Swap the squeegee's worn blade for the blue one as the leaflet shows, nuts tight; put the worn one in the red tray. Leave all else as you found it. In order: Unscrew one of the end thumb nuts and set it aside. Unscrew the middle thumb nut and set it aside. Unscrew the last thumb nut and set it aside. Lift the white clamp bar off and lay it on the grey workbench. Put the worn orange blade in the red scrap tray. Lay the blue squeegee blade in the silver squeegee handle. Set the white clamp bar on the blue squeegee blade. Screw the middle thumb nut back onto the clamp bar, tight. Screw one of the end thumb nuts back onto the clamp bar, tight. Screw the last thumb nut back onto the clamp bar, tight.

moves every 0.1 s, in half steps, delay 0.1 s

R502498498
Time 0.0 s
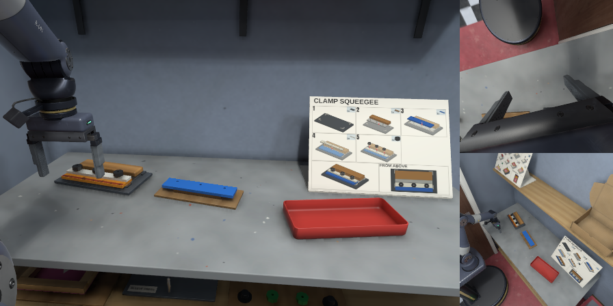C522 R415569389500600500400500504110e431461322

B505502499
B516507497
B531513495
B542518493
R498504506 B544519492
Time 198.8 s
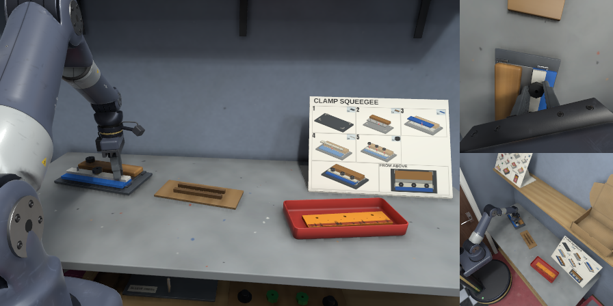C522 R412602455501600500509500400029e421493387

R500498498502620500500
R500498498502620500500
R500498498502620500500
R500498498502620500500
R500498498502618500500
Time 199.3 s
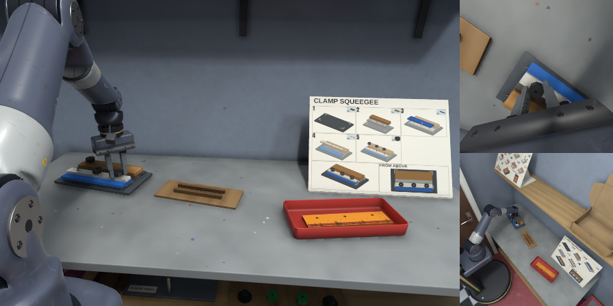C522 R412602455501600499414500449029e421493387

R500498498500618500500
R500498498500620500500
R500498498502620500500
R500498498502620500500
R500498498500622500500
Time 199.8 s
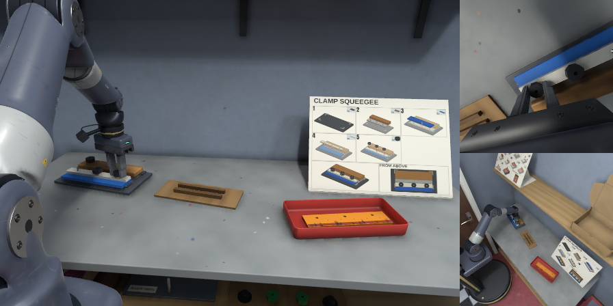C522 R412602455500600499416500554029e421493387

R500498498500620500500
R500498498500620500500
R500498498500620500500
R500498498502620500500
R500498498502622500500
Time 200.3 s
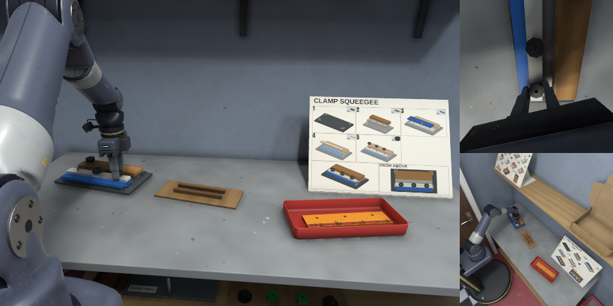C522 R412602455499600500511500599029e421493387

R502498498500616500500
R502498498500592500500
R502498498500558500500
R500498498500528500500
hold
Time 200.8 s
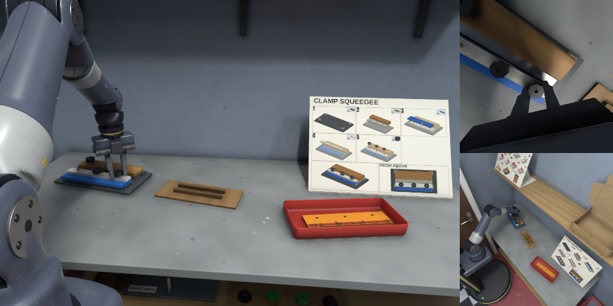C522 R412602455499600501585500552029e421493387

hold
R500498498500500500510
R502498498500500500507
hold
hold
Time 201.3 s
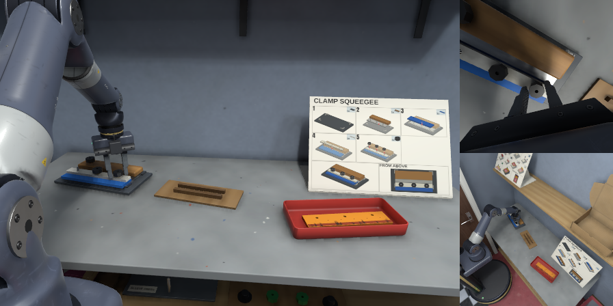C522 R412602455500600500587500549036e421493387

R500498498500498500500
R500498498500462500500
R500498498500418500500
R502498498500394500500
R502498498500386500500
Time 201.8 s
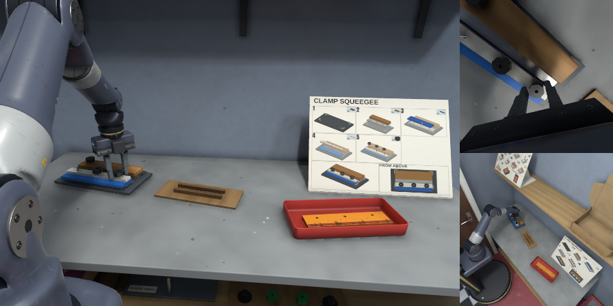C522 R412602455500600500569500572036e421493387

R502498498500388500500
R500498498500388500500
R500498498500386502500
R500498496500386502500
R502498496500388500500
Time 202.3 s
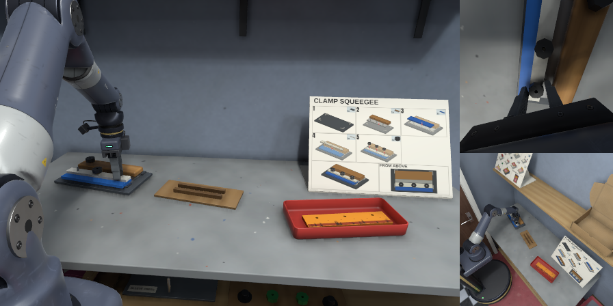C522 R412602455499600500471500596036e421493387

R502498498500386500500
R502498498500386500500
R502500498500386500500
R500498498500386500500
R500498498500388500500
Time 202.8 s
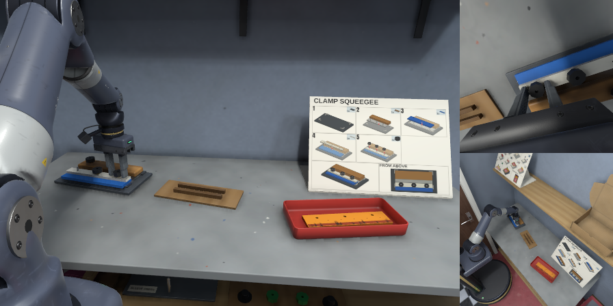C522 R412602455500600500402500522036e421493387

R502498498500384500500
R502498498500386500500
R502498498500390500500
R500498498500390500500
R500498498500412500500
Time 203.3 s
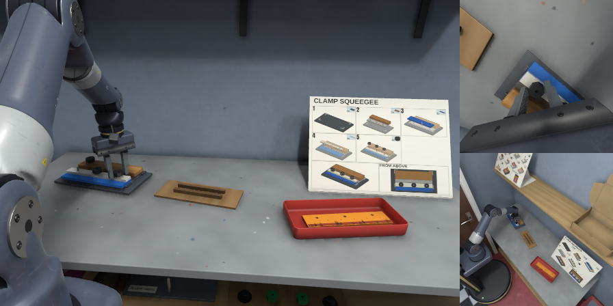C522 R412602455500600500432500426036e421493387

R500498498500446500485
R502498498500474500500
hold
hold
R502498498500504500500
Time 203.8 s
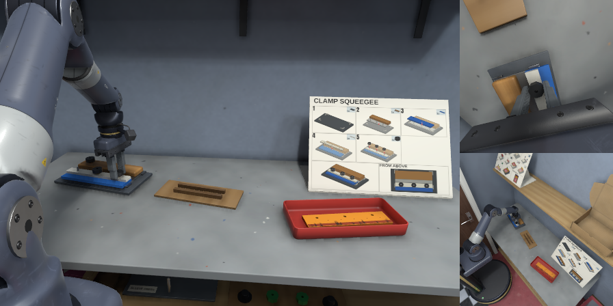C522 R412602455500600500473500404029e421493387

R502498498500538500500
R502498498500582500500
R502498498500608500500
R502498496500612500500
R502498496500614498500
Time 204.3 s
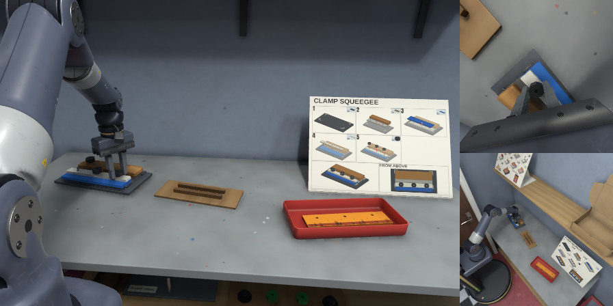C522 R412602455500600499430500429029e421493387

R502498496500612498500
R500498498500614498500
R500498498500614498500
R500498498500614500500
R500498498500614500500
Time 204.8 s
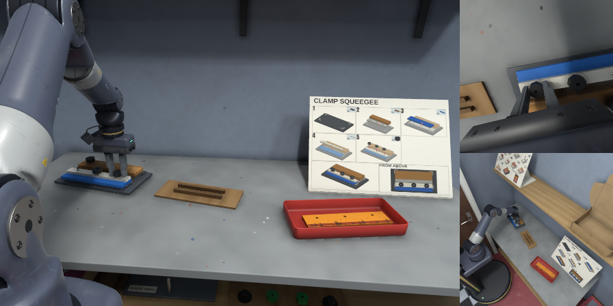C522 R412602455499600499404500527029e421493387

R500498498500612498500
R500498498500614498500
R500498498500614500500
R500498498500612500500
R500498498500600500500
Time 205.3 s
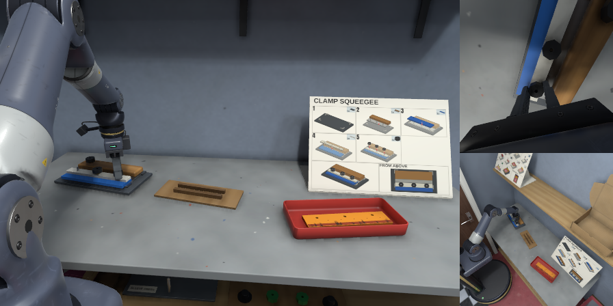C522 R412602455499600500476500597029e421493387

R500498498500586500500
R500498498500570500500
R500498498500558500500
R500498498500544500500
R500498500500534500500
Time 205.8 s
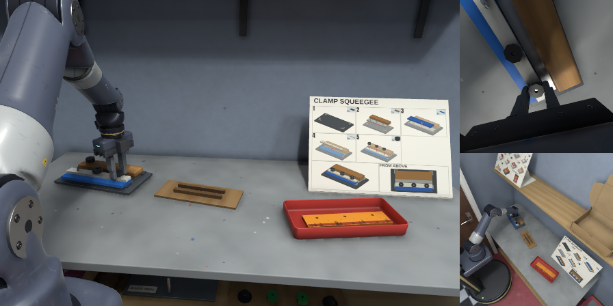C522 R412602454499600500549500587029e421493387

R500498500500526500500
R500498500500518500500
R500498500500510500500
hold
hold
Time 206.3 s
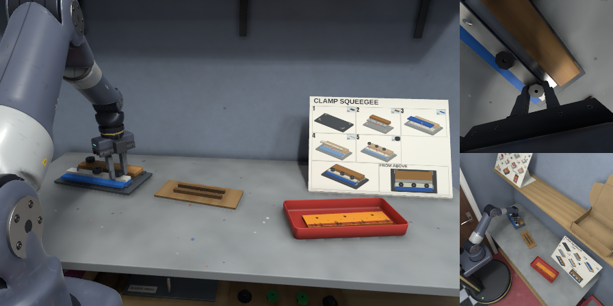C522 R412602454499600500566500575029e421493387

R500498500500502500510
R500498500500502500508
hold
hold
R502492496
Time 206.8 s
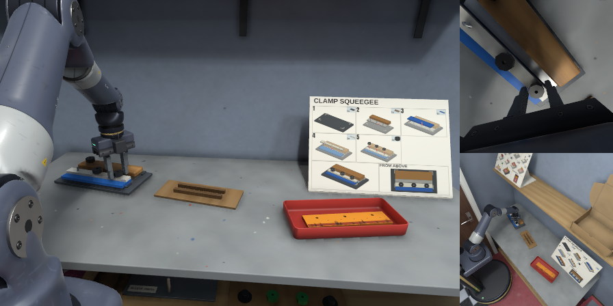C522 R412602455499600500567500574037e421493387

R502476496
R496462502500488498505
R485464511500460498500
R471474521500432500500
R463486528500412500500
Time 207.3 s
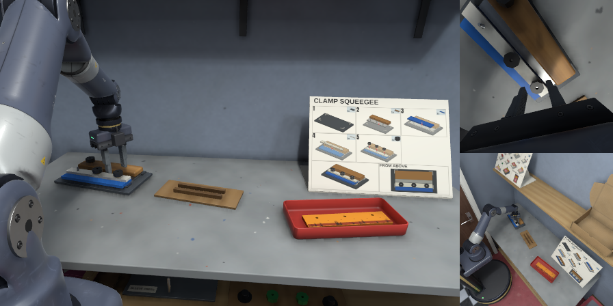C522 R410596456500600500557500582042e420491385

R459494530500400500500
R459498530500398500500
R459498530500398502500
R458498532500398502500
R458500532500398500500
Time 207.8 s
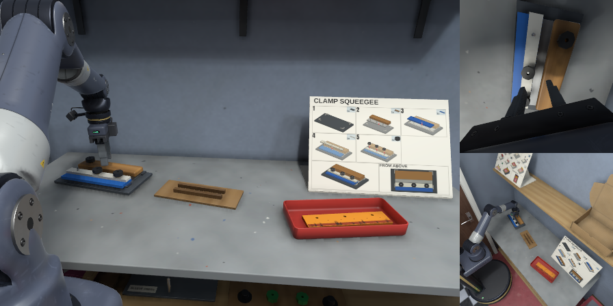C522 R399594464500600500471500596042e415498389

R457500530500398500500
R459498530500398502500
R459498530500398502500
R461498530500402500500
R463500530500406500500
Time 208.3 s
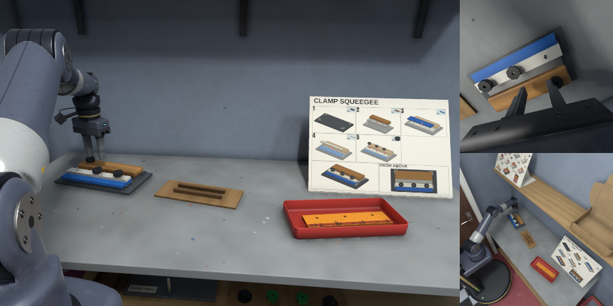C522 R387594473500600500405500531042e409511395

R467500524500420500500
R477498515500442502500
R488498507500464502500
R496498504502484500500
hold
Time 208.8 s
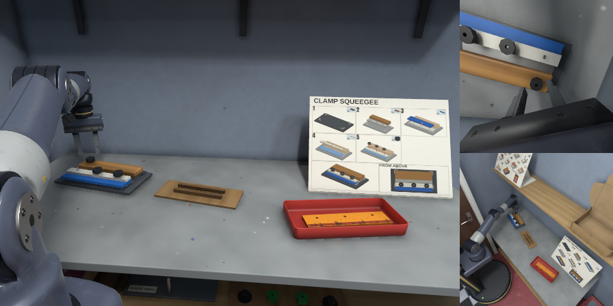C522 R379594479499600499405499468042e405527399

hold
hold
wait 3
R504496498
hold
R502498498
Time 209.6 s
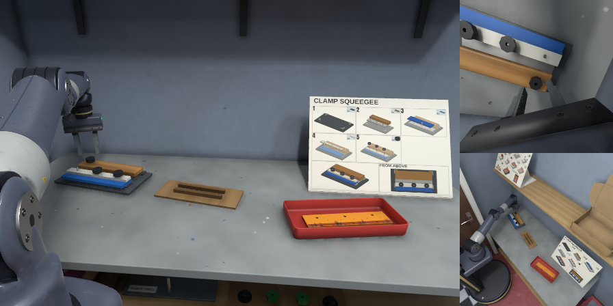C522 R379594479500600500406500466042e405527399

hold
hold
R502510496
R504526496
R504530496
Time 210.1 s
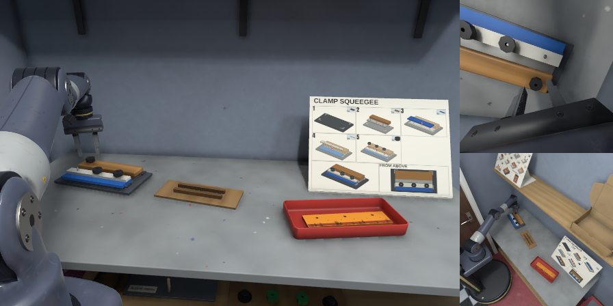C522 R379596479500600500406500466042e405527399

R502526496500500500483
R500514498
hold
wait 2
R502498498500500500495
hold
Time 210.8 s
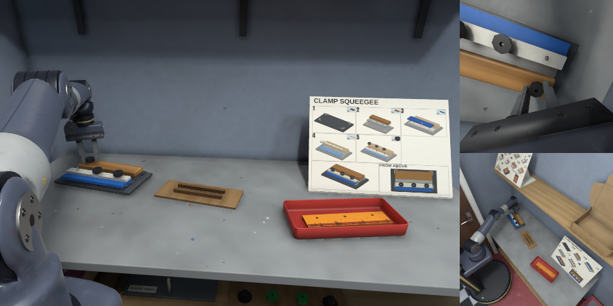C522 R379601479500600500406500466029e405528399

hold
R502482496
R502466496500494500500
R500468492500462500500
R499482486500430500500
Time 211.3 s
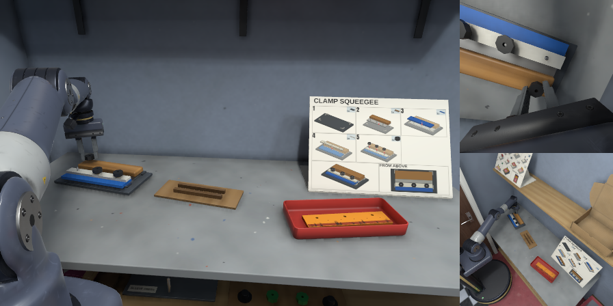C522 R380598479500600500406500465029e405527399

R497492480500408500500
R495496478500400500500
R495498478500396500500
R497498478498396500500
R497496478498396500500
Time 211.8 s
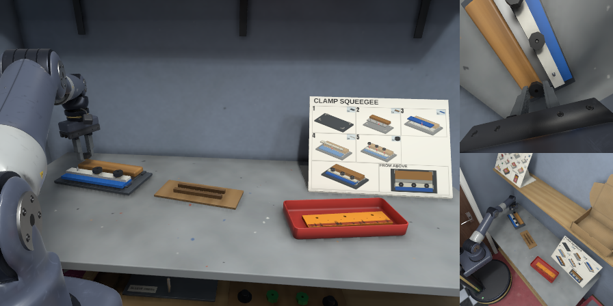C522 R378596474500600500463500407029e404517396

R497496480500396502500
R497498480500394502500
R497498478500394500500
R495498478500396500500
R495496478500394500500
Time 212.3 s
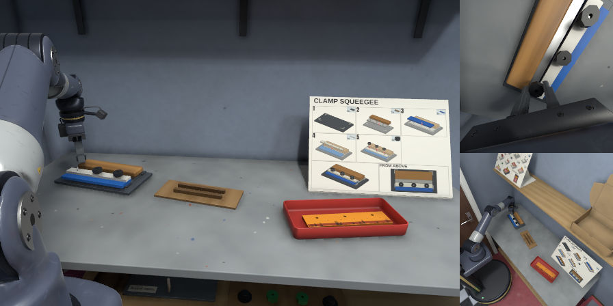C522 R377596469500600500556500417029e404511393

R497498480500402500500
R497498482500414500500
R499504488500438500500
R500508492500460500500
R502506494500482500500
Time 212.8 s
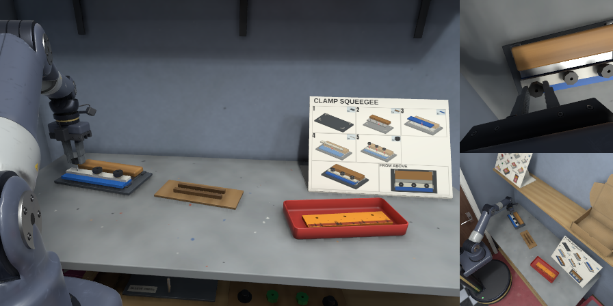C522 R376596464501600500599499486029e403506390

R502500496500494500500
hold
hold
hold
R502500498500500502500
R500502498
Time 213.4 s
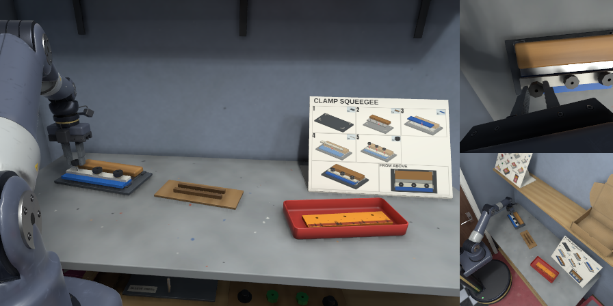C522 R376597464501600500600499494029e403506390

R500506498
R500508500
R502508498
R502508498
R502508498
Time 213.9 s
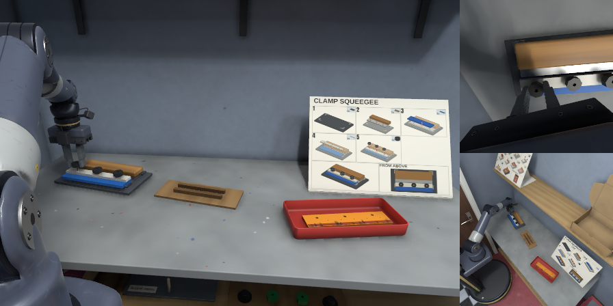C522 R375599464500600500600500494029e403507391

R502508498
hold
hold
R502502498500550500500
R502502498500598500500
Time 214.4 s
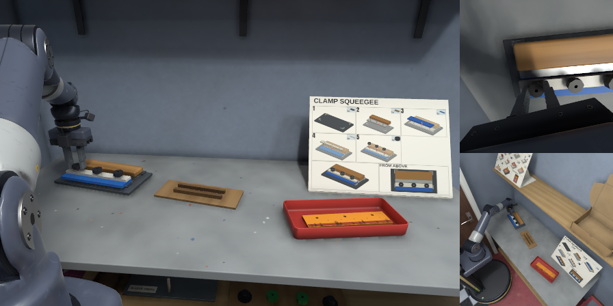C522 R376600464500600500600500494029e403508391

R502502498502618500500
R502502498502620500500
R502502498500622500500
R502502498500622500500
R502502498502622500500
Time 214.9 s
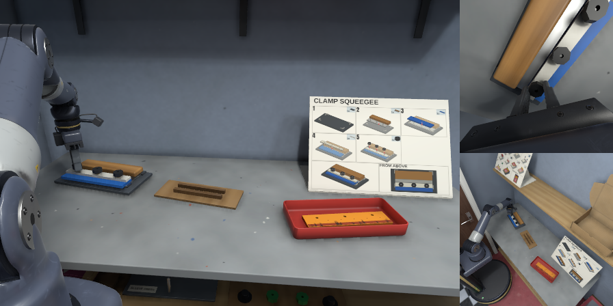C522 R376600464500600500548500412029e403508391

R502502498502620500500
R502502498500620500500
R502502498500620500500
R502502498500622500500
R502502498500622500500
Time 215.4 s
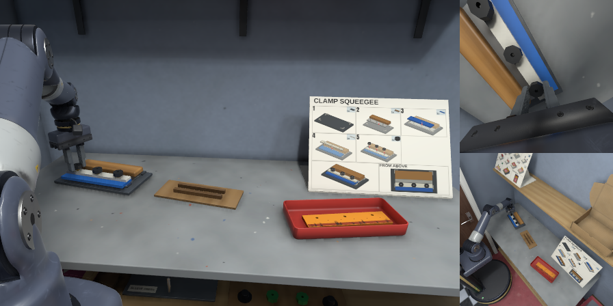C522 R376601464500600500442500419029e402508391

R502502498502622500500
R502502498500622500500
R502502498500620500500
R502502498500620498500
R502502498500620498500
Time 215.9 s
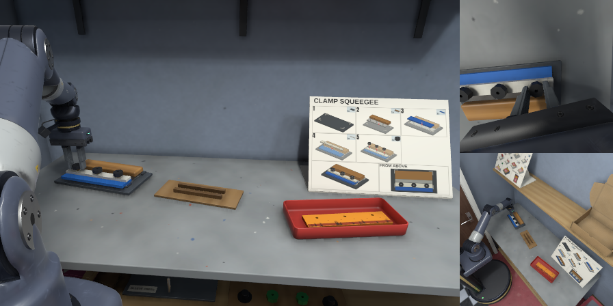C522 R376601464500600500402500518029e402508391

R502502496502620500500
R502502496502620500500
R502502496500622500500
R502502498500620500500
R502502498500620500500
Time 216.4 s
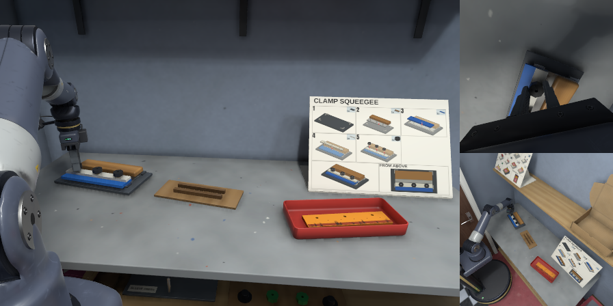C522 R376601464500600500473500596029e402508391

R502502498500620500500
R502502498500614500500
R502502496500586500500
R502502496500554500500
R502502496500526500500
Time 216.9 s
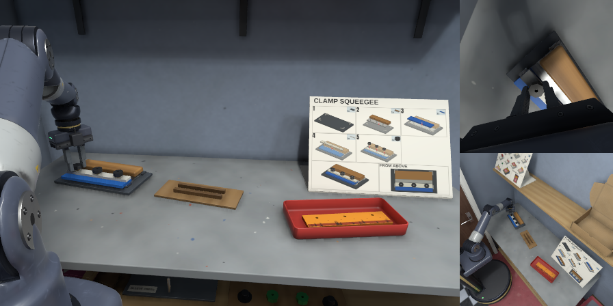C522 R376601464499600500566501575029e403508391

hold
hold
R502498498
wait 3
R502498498500500500510
R502498498500500500507
